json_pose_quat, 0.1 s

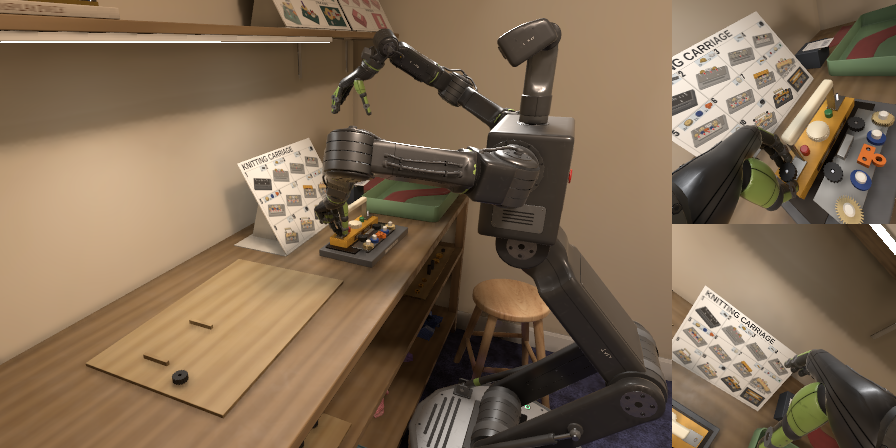R 563 -179 384, 0 0 -100, 100 0 0, 96, tips 15 -12 123, 21 106 124, 4 106 125, -13 107 122, -28 104 102. L 492 51 80, -12 -17 -98, -83 56 0, 24, tips 16 -27 124, 24 -65 125, 6 -66 125, -10 -43 56, -22 -41 51. Base. Camera -41 1133 574, 42 -83 -37, -89 -45 -1
{"right": {"position": [0.563, -0.179, 0.384], "rotation": [0.001, -0.707, -0.707, 0.001], "gripper": 0.096, "thumb": [0.015, -0.012, 0.123], "index": [0.021, 0.106, 0.124], "middle": [0.004, 0.106, 0.125], "ring": [-0.013, 0.107, 0.122], "little": [-0.028, 0.104, 0.102]}, "left": {"position": [0.492, 0.051, 0.080], "rotation": [0.093, 0.469, -0.877, 0.049], "gripper": 0.024, "thumb": [0.016, -0.027, 0.124], "index": [0.024, -0.065, 0.125], "middle": [0.006, -0.066, 0.125], "ring": [-0.010, -0.043, 0.056], "little": [-0.022, -0.041, 0.051]}, "base": [0.000, 0.000, 0.000]}

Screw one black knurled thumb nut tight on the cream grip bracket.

{"left": {"position": [0.492, 0.052, 0.080], "gripper": 0.028, "thumb": [0.016, -0.026, 0.124], "index": [0.024, -0.067, 0.125], "middle": [0.006, -0.068, 0.125], "ring": [-0.010, -0.042, 0.057], "little": [-0.021, -0.041, 0.052]}}
